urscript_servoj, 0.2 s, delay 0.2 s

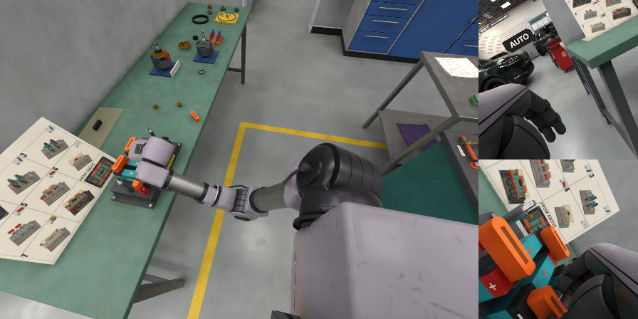R joints 20 4 102 -13 -76 -12, 588 -360 925, 14 -39 -91, 99 6 13, 16, tips 14 31 124, 22 62 125, 5 62 125, -12 43 56, -28 40 51. L joints -57 8 135 -1 -23 18, 229 275 798, 30 -14 -94, -95 -10 -29, 42, tips 15 -18 124, 23 -75 125, 5 -75 125, -13 -76 122, -34 -76 109. Torso joints 429. Base. Camera 173 -67 1527, 10 -51 -86, -98 -19 0
servoj([0.3577, 0.0708, 1.7742, -0.2204, -1.3201, -0.2057]) # right
rq_move(212) # right
set_thumb([0.014, 0.031, 0.124]) # right
set_index([0.022, 0.062, 0.125]) # right
set_middle([0.005, 0.062, 0.125]) # right
set_ring([-0.012, 0.043, 0.056]) # right
set_little([-0.028, 0.040, 0.051]) # right
servoj([-1.0004, 0.1467, 2.3500, -0.0129, -0.3980, 0.3102]) # left
rq_move(144) # left
set_thumb([0.015, -0.018, 0.124]) # left
set_index([0.023, -0.075, 0.125]) # left
set_middle([0.005, -0.075, 0.125]) # left
set_ring([-0.013, -0.076, 0.122]) # left
set_little([-0.034, -0.076, 0.109]) # left
set_torso([0.429])
set_base([0.000, 0.000, 0.0000])

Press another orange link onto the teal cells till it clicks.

servoj([0.3668, 0.0741, 1.7877, -0.2126, -1.3391, -0.2062]) # right
rq_move(199) # right
set_thumb([0.015, 0.027, 0.124]) # right
set_index([0.022, 0.067, 0.125]) # right
set_middle([0.005, 0.066, 0.125]) # right
set_ring([-0.012, 0.042, 0.056]) # right
servoj([-0.9997, 0.1461, 2.3494, -0.0121, -0.3980, 0.3091]) # left
rq_move(143) # left
set_middle([0.005, -0.074, 0.125]) # left
set_base([0.000, 0.000, -0.0001])
